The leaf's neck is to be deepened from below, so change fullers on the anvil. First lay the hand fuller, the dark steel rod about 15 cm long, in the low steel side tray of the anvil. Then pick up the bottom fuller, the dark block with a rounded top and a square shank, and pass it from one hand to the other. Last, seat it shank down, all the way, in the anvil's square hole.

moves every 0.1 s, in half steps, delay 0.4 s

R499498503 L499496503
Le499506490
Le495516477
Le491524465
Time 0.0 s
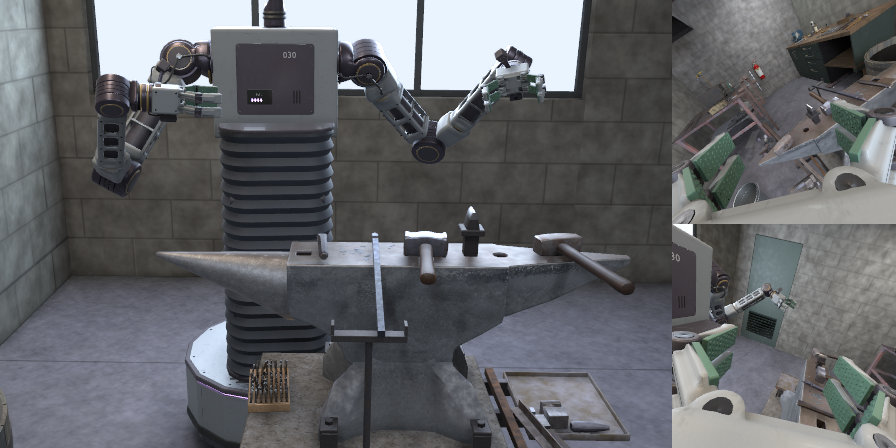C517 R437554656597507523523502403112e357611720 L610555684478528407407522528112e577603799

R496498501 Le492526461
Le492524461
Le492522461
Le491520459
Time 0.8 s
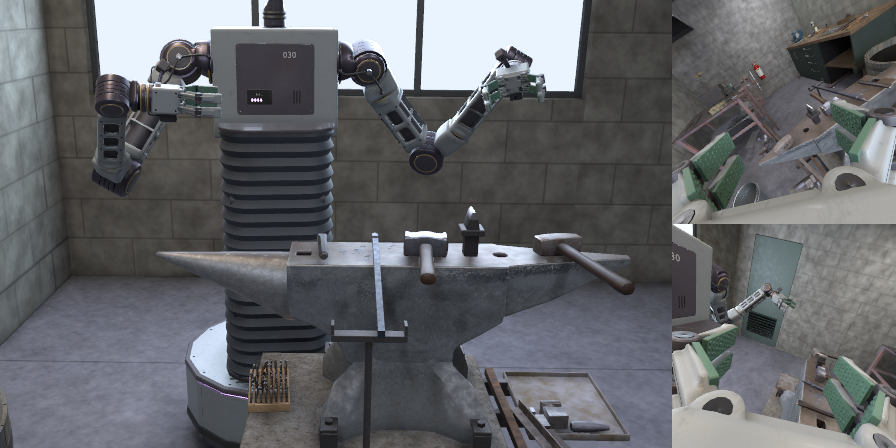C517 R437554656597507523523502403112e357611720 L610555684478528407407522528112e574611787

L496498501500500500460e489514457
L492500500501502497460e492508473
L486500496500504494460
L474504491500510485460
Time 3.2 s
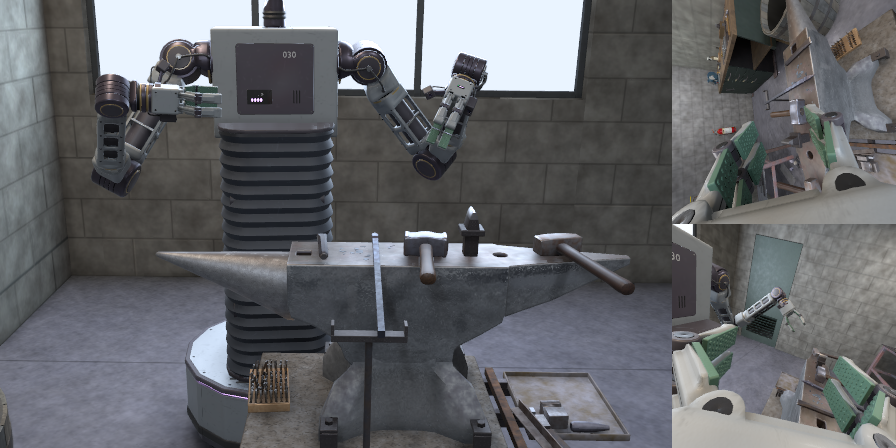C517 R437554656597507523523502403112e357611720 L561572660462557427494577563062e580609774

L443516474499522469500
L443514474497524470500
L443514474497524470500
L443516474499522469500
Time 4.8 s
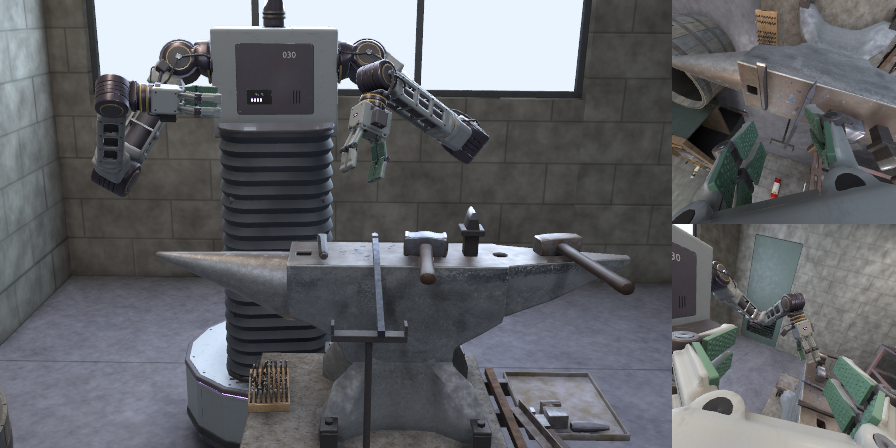C517 R437554656597507523523502403112e357611720 L515590637487581443588536531062e589589729

L456524474497522470500
L462534472499520475500
L466544471498516482500
L475554468499508490500
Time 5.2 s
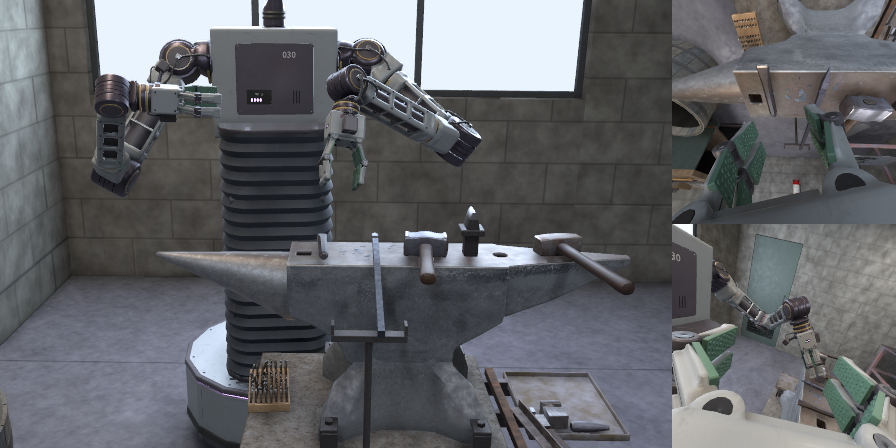C517 R437554656597507523523502403112e357611720 L503594631497583444598515516062e581587716

L486560469
L495550477500500500500
L500534487
L503514495
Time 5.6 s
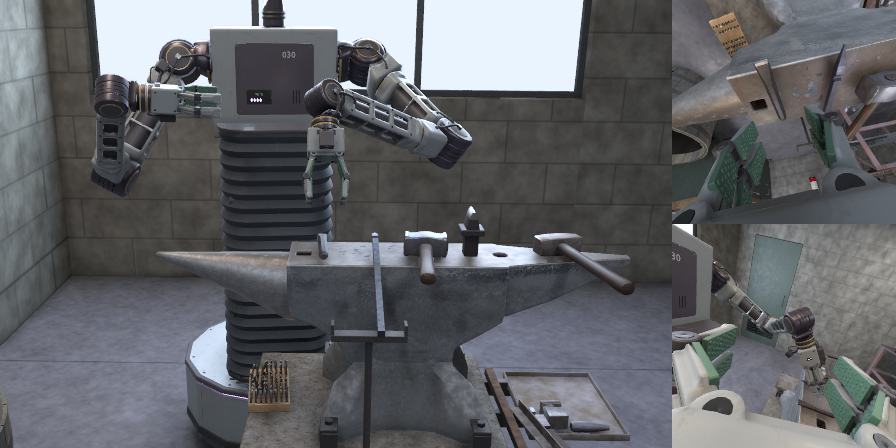C517 R437554656597507523523502403112e357611720 L496603624503582443600500505062e574588710

hold
hold
hold
hold
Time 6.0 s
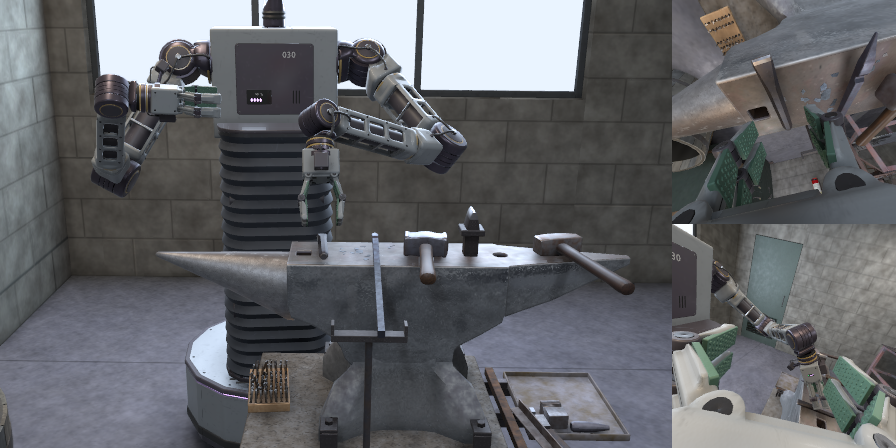C517 R437554656597507523523502403112e357611720 L495612620503582443600500505062e572590710

hold
hold
L501494504
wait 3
L501502497
L501510491
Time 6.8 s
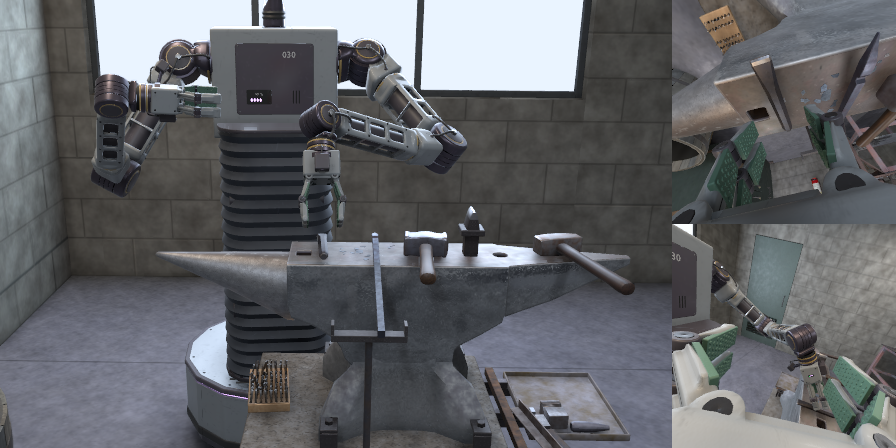C517 R437554656597507523523502403112e357611720 L495611620503582443600500505062e573590710

L502522485498502501500
L502528480
L502530480
L500526485e494500495
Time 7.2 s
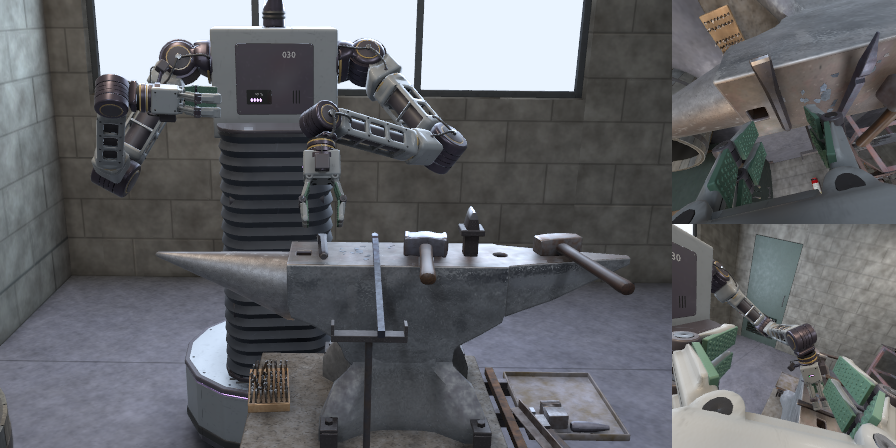C517 R437554656597507523523502403112e357611720 L496612619503582443600500505062e572591710

L499520490
L500512494
hold
L501500502
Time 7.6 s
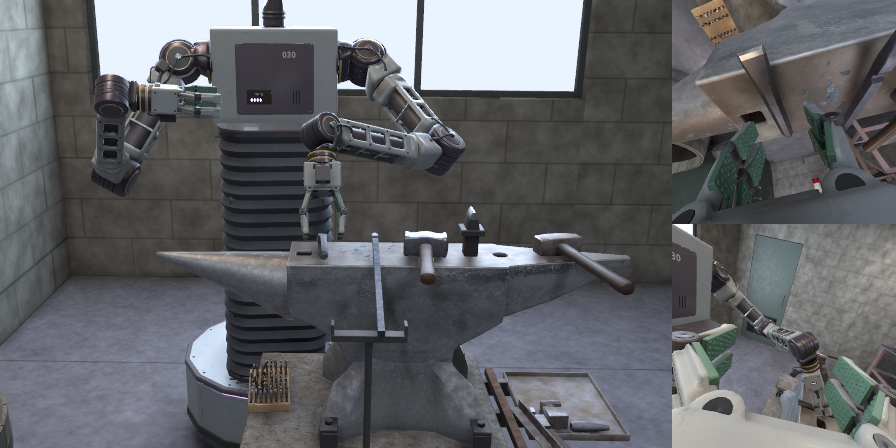C517 R437554656597507523523502403112e357611720 L496619615502582443600500504062e571592710

hold
L501498502500502500460
L501498502500502500460
L501496502500500500460
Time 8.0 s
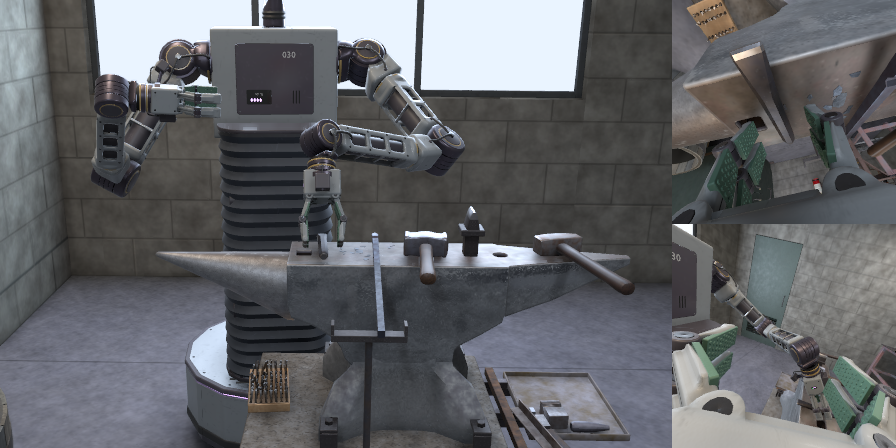C517 R437554656597507523523502403112e357611720 L496621614502582442600500504062e571592710

L501496502500500500460
L501496502500500500470
hold
hold
hold
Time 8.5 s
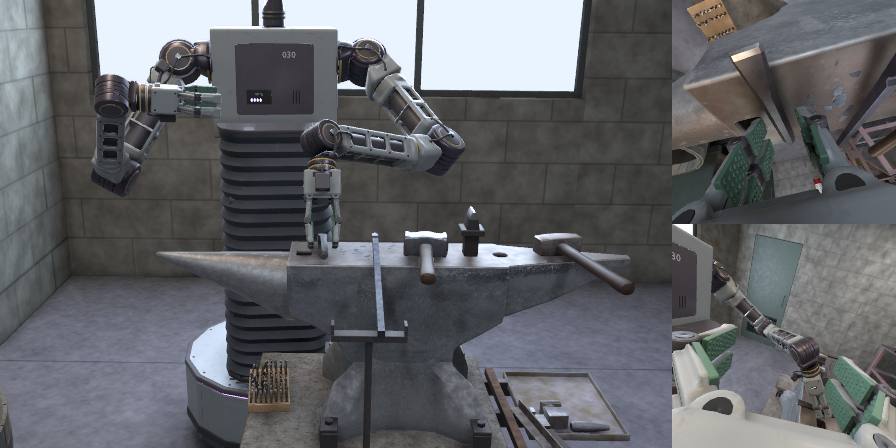C517 R437554656597507523523502403112e357611720 L496621614502582443600500503021e571592710

L501486502
L501470504
L500442506
L504418511
L519404519
